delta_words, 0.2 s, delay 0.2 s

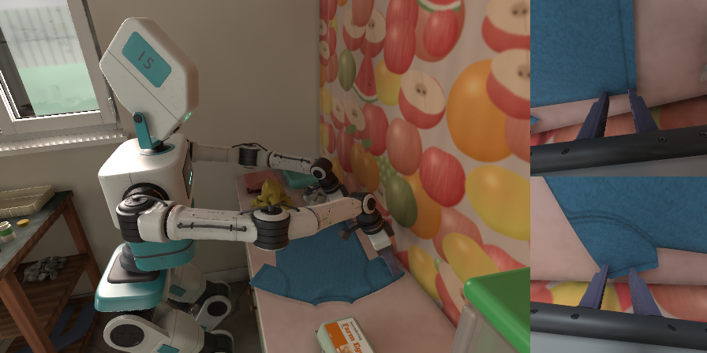R 341 683 741, 42 91 0, 0 0 100, 36. L 273 683 987, 42 91 0, 0 0 100, 36. Base. Camera 701, -3 43 90, 100 8 0

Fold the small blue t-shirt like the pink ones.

R left 1 down 4 close 6 L down 4 near 2 tipaway 0 close 5 B500500500
